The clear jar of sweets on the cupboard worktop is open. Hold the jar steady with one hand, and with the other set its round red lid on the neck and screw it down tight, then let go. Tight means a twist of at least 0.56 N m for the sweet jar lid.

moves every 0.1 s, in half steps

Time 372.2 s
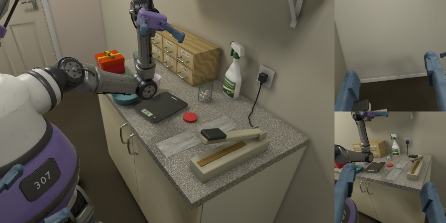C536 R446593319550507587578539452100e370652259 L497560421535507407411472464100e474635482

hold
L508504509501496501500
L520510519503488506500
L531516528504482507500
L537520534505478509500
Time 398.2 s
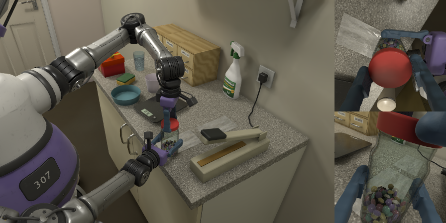C536 R504661430551510585586500448066e432631320 L502642426500600500462500408060e467580499

L499500501501608499500e500508503
L499500501501608499500
L500502500500608500500
L500500500500608500500
L500500500501608499500e501508501
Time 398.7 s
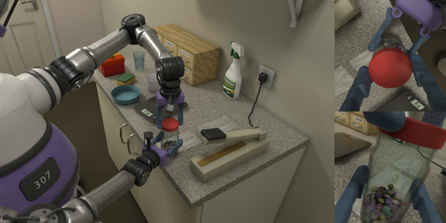C536 R504661430551511585586499448066e432631320 L502642426500600500401500484060e467581499

L501500501501608499500
L501500501500608500500
L500500500500608500500
L500500500501608499500
L500502500500608497500
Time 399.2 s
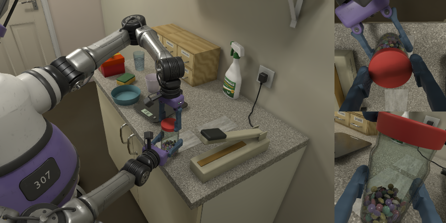C536 R504661430552511585586499448066e432631320 L502642426500600500435499576060e468581498

L501500501499608499500e498514504
L501500501500608500500
L501502501500608500500
L500500500499604499500
L500500500499586499500
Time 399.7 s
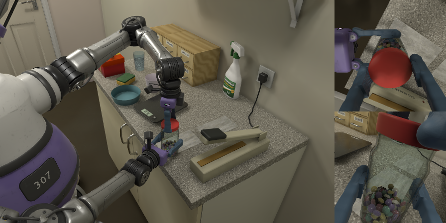C536 R504661430552511585586499448066e432631320 L502643427500600500530500595060e468583499

L500500500500564500500
L500500500500544500500
R499500499500496500500 L499500499500530500500
R497500500500494500500 L500500500500520500500
R497500500500492500500 L500500500499514501500
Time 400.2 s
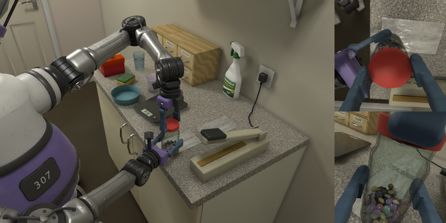C536 R504661430552511585585499448066e432631320 L502643427501600500562499579060e468582499

L497500500499514501500
R494500500501492501500
hold
hold
R500500500500500500500
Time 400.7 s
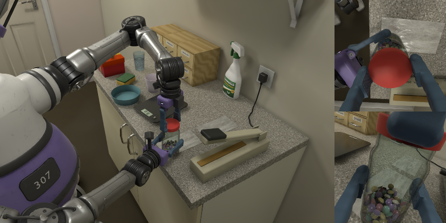C536 R505661430552511585585499448065e432631320 L503643427501600500563499578060e467582499

hold
hold
hold
R497500500500496503522
hold
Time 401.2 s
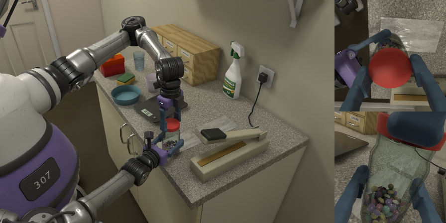C536 R505661430554510584584498446065e431635320 L503643427502600500565499576060e467583499

hold
R496496504500494500500
hold
hold
hold
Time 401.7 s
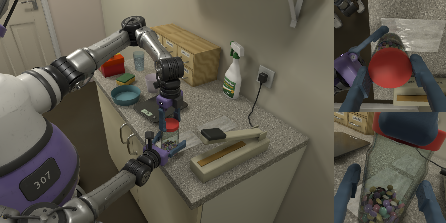C536 R505661430552511585585499448088e433631320 L502643427500600500567500574060e467583499

hold
R490500493500496500500 L501488501500494500500
R482498481501492501500 L503476503500486500500
R479498468 L508470514500476500500
R475496461 L516468529500470500500
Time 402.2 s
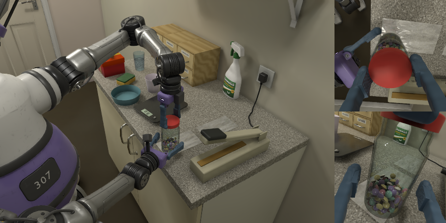C536 R502661426549511587587500451088e433629315 L503639428500600500559500581060e466583500

R472492452 L527472546500466500500
R468488445 L533480556501462501500
R467484441 L536488562501462501500
R465478442 L534492564501462499500
R468472448 L533494565501462499500
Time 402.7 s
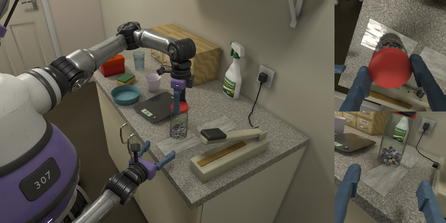C536 R493657411549511586587500451088e423641296 L512634443500600500528500596060e461590505

R471470451 L530496565501462499500
R476474459 L529500566501462499500
R481478468 L530500568503462500500
R485484478 L530500568501462501500
R491490484 L530500568500464500500
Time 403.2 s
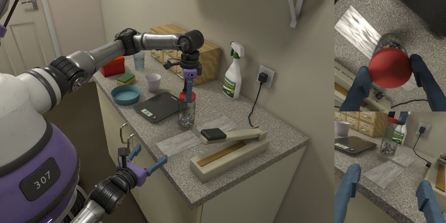C536 R487651400549511587587500451088e414648287 L520633462499600500491500600060e458598508

L530500568501464499500
R499498499 L529500566501462499500
L530500565501462499500
L531500566501462499500
L529500566500462500500
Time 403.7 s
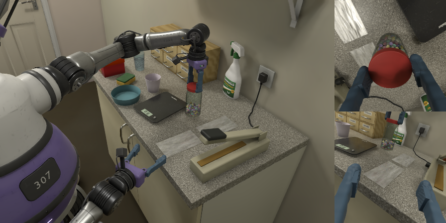C536 R487650399549511587587500451088e413648286 L527634478500600500460500592060e457601508

L529500566500462500500
L529500566503464500500
L531498566503464500500
L531498566501462499500
L529498566501462499500
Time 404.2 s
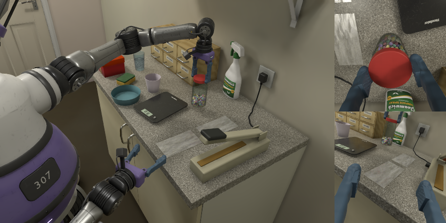C536 R487650399549511587587500451088e413648286 L536634497499600500430499572060e459595507

L529500566501462499500
L530500565501464499500e526470481
L530504565501464499500e531468474
L526512560500466500500e535472470
L520524545501476499500
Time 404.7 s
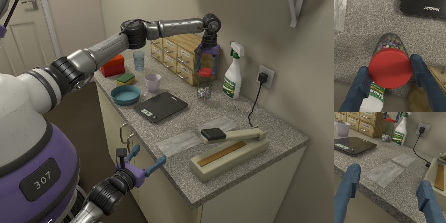C536 R487650399549511587587500451088e413648286 L544635517499600499408500540060e466586501

L512538525501486499500
L505534512
L503524503500498500500
L500512500
hold
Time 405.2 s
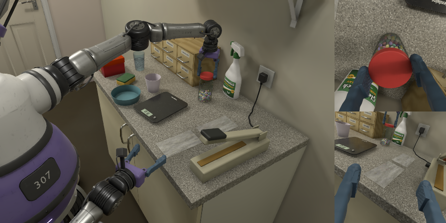C536 R487650399549511587587500451088e413648286 L546643520500600500406500534060e469587499

hold
L500504500500500500530
hold
hold
hold
hold
